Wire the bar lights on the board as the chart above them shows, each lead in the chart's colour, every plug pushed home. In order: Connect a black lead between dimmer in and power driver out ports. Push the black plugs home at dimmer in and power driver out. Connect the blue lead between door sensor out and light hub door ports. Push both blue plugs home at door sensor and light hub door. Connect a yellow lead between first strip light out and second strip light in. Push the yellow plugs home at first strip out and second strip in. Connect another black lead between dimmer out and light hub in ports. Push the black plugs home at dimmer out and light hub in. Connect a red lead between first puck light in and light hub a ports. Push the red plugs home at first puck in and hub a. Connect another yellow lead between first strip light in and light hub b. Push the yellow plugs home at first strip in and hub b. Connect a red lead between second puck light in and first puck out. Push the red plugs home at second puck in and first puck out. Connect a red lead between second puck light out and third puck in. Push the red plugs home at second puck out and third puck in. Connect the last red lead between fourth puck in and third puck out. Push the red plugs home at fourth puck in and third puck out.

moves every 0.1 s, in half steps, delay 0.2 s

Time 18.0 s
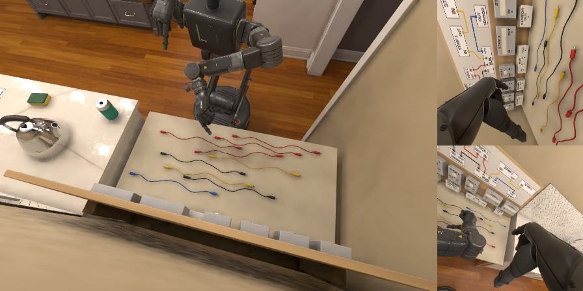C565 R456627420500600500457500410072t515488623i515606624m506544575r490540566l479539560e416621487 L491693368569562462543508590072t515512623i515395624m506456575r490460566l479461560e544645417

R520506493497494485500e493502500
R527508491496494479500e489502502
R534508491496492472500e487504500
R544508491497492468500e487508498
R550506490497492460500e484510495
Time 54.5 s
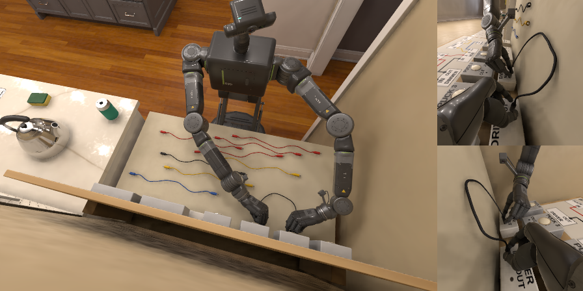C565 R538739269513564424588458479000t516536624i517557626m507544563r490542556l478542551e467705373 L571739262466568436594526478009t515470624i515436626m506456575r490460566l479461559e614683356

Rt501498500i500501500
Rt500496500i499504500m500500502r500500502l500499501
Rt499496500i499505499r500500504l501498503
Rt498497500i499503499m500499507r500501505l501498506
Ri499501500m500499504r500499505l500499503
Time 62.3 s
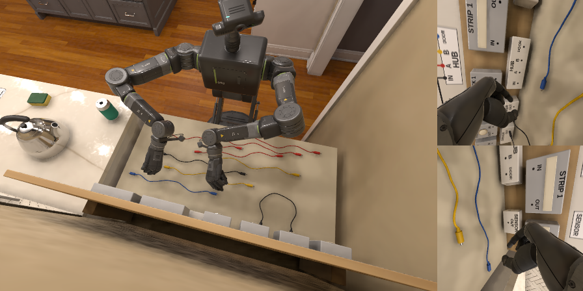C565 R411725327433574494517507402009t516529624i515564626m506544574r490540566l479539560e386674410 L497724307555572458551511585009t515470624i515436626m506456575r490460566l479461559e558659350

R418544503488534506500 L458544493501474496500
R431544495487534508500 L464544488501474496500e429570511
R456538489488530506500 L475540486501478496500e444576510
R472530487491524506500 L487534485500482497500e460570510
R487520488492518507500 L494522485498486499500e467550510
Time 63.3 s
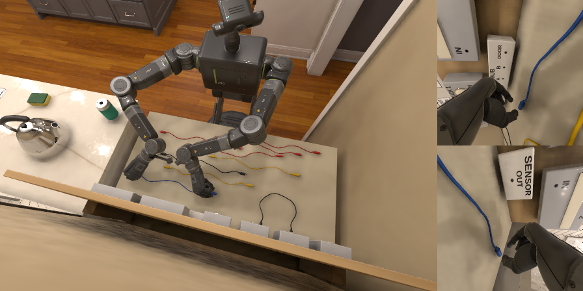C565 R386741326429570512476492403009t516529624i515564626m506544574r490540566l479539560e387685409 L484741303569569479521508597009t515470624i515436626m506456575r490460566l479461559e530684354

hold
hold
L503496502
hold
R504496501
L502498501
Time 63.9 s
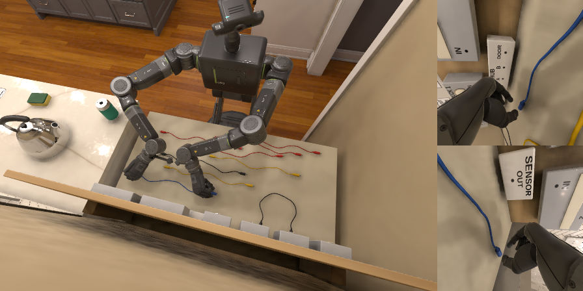C565 R386741326429569512476492403009t516529624i515564626m506544574r490540566l479539560e387685409 L484741303569569479521508597009t515470624i515436626m506456575r490460566l479461559e530684354

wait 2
R502496501
hold
R503502500501500506500 L502504501499500494500
R504516501505502516500e515504477 L502518501497500485500e475532513
R506526502505502519500 L502528501495500481500e472546517
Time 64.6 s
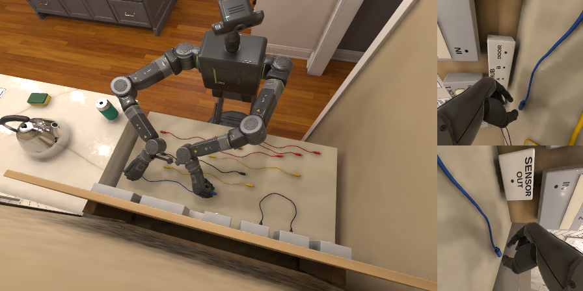C565 R386741326429569512476492403009t516529624i515564626m506544574r490540566l479539560e387685409 L484741303569569479521508597009t515470624i515436626m506456575r490460566l479461559e530684354

R504528501 L502530501e483544512
R502522501 L503520500e494530508
R500514503 L503514502e499522504
R502506504t500500501 L502506504e498514503
Rt501500501 Le499510502
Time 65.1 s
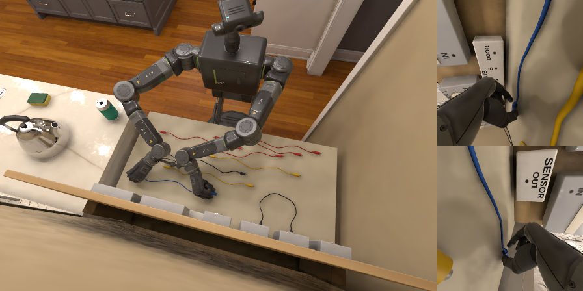C565 R386746326423562515476492403009t515529624i515564626m506544574r490540566l479539560e390687405 L485746303576561478522508597009t515470624i515436626m506456575r490460566l479461559e526692356

hold
Rt503499501 L503502500t503502501
Rt503504500i501494500 Lt503497501i501506500
Rt503505500
Rt503505500i501494500 Lt503496501i501507500
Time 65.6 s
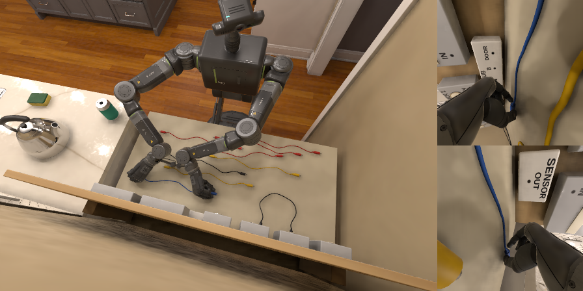C565 R387747326423562515476492403008t512531624i515564626m506544574r490540566l479539560e390688405 L485747303576561478522508597008t513469624i515436626m506456575r490460566l479461559e526694357

Rt503505500i501493499 Lt503494500i501507500
Rt502505500i500492499 Lt503493499i501508499
R502502501t502503499i500494498 Lt502496499i500505499
R500500503t503504499i501494498m500500498r500501498l500500498 L503500502t503493498i501508497m500500498r500500499l500500499
R501496506500498500500m500500497r500500497l500500497 L504496505502502501500m500500497r500500497l500500497
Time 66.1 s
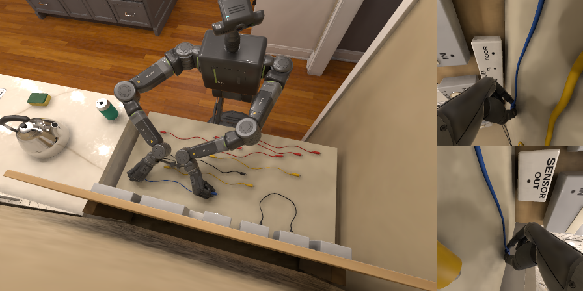C565 R387747326423562514476492403002t513535625i516559627m506544574r490540566l479539560e390688405 L484747303576561478522508597002t513466625i516442627m506456575r490460566l479461559e526694357

R504490511500496500500r500500497 L504490511500504503500m500500497e517506491
R507480518500494500500m500500497r500500497l500501498 L507480518499506502500m500500497r500500497e527508488
R512466527498490499500 L508468526499510502500t501494498m500500497r500499498l500500498e534502485
R517456533497484498500t500505498m500500497r500501498l500501498 L508458536498516503500
R523448540495476496500 L504450544498524506500
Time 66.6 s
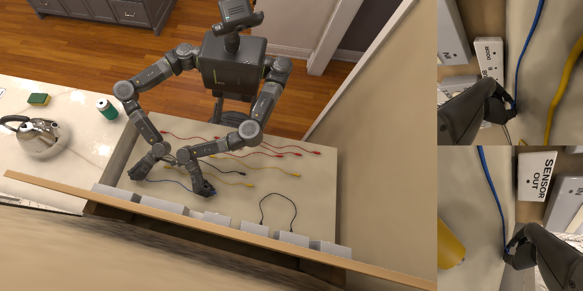C565 R387746328422562513478492403002t515534625i516558626m506544571r490540562l479539557e389687406 L485746305575562476524508597002t514466625i516443626m506456571r490460563l479460557e529694355

R527444541495470496500 L504444548497530508500
R525444534495470496500 L503442540497530508500
R517450521497474498500 L503448525496526505500
R508462509498482499500 L503464510498516503500
L503482502499508502500
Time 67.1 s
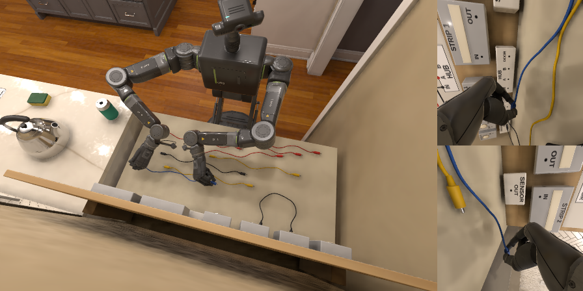C565 R392734336423564494498489401002t514534624i516558626m506544568r490541561l478540555e380681421 L485734314565565459544512589002t514467625i516443626m506456569r490459562l478460555e542688350

hold
R502498501 L502498501
Rt499505499 Lt499493498i501506498m500500499r500499499
hold
hold
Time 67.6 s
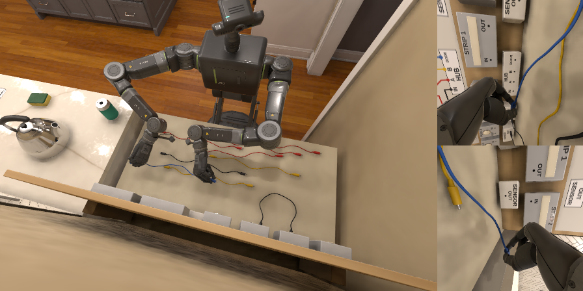C565 R393729336425564488506488401002t514534624i516558626m506544568r490541561l478540555e379680425 L485729315560565454550514585002t514467625i516443626m506456569r490459562l478460555e546686348

L504500501
hold
hold
hold
hold
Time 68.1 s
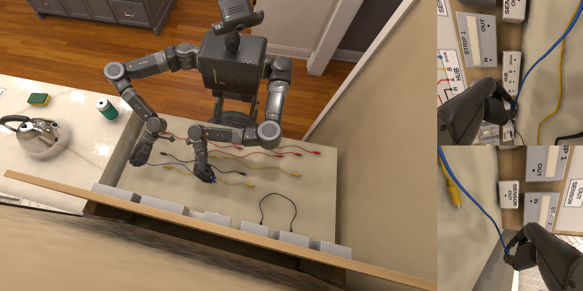C565 R393729337425564488506488401002t513534624i516558626m506544568r490541561l478540555e379680425 L485729315560565454550514585002t512466624i516443626m506456568r490458561l478460555e546686348

R506484499498492499500 L499484502498506503500e507486498
R512470497497484498500 L496470502494516508500e519476495
R519458495495476496500e491482528 L492458501489524512500t502493499
R524456491495470496500 L489458502485528516500
R526462489495470496500 L487464500483530519500
R526470489495470496500 L487472498483530519500
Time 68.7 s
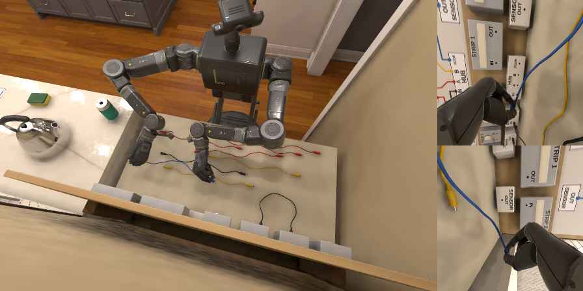C565 R395725335427565480515486402002t513534624i516558626m506544568r490541561l478540555e377678429 L484725315553565446557520579002t512466624i516443626m506456568r490458561l478460555e549682348

R524480488495470496500 L487480498481528521500
R524484485495470496500 L485486496483528522500
R525490484495472496500 L485494496485528523500
R526496482495472496500 L485498493485528523500e540512500
R526502482495470496500 L483504492486530525500e539516502
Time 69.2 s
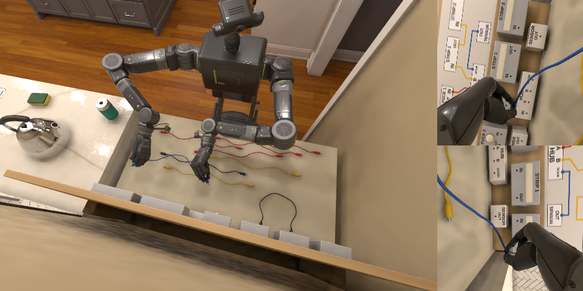C565 R401719331437566459540482410002t513534624i516558626m506544568r490541560l478540555e376677436 L478719313525562426570541559002t513466625i516443626m506456568r490458561l478460555e559681346

R525506481495468496500 L483508489487530523500e539522502
R524514478494468495500 L482516487489532522500e540532503
R525518474494466495500 L481520483490534520500e536532505
R526524469495464496500 L479524479492536517500e534530505
R525530467496462495500 L478530476496538512500e528528506
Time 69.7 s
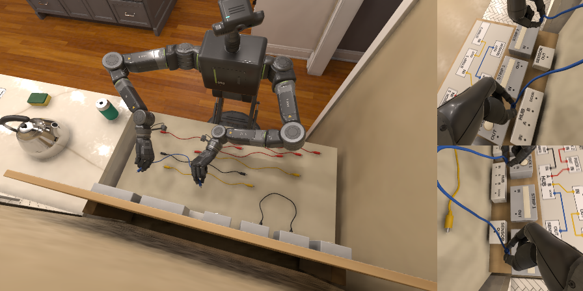C565 R408720325452566442561477424002t513534624i516558626m506544568r490541560l478540555e375678437 L472720310493555417572561534002t513466625i516443626m506456568r490458561l478460555e569686347

R521534463495462494500 L479534471498538503500e519520505
R517534461492460494500 L479536469498538496500e512514504
R512536461494462495500 L480538467498536486500
R509534462494464495500 L484536465499534479500
R505532464495468496500 L487530465497530475500
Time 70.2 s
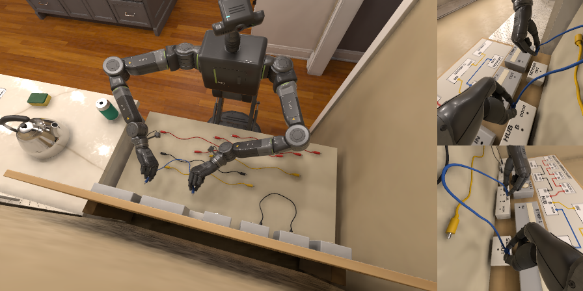C565 R414728315477564427581471449002t513534624i516558626m506544568r490541560l478540555e377679431 L465728304463551422574567508002t513466625i516443626m506456568r490458561l478460555e575692348

R501530466495472496500 L488526466495528474500
R499522472497476498500 L491520473495522476500
R497516480497482498500 L496516479496516479500
R498510486498488499500 L498508486497512485500
R499506492498492499500 L500504490497508490500
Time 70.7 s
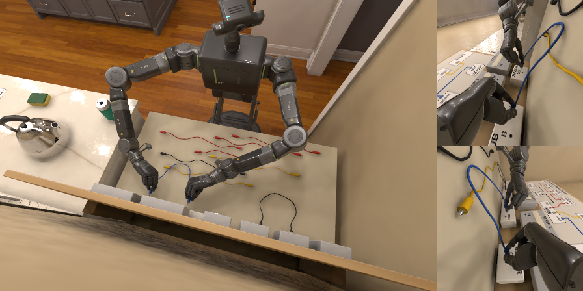C565 R415736306499562421590467473002t513534624i516558626m506544568r490541560l478540555e382680418 L460737295456557431586550486002t513466625i516443626m506456568r490458561l478460555e573693348

hold
hold
hold
R502498501
hold
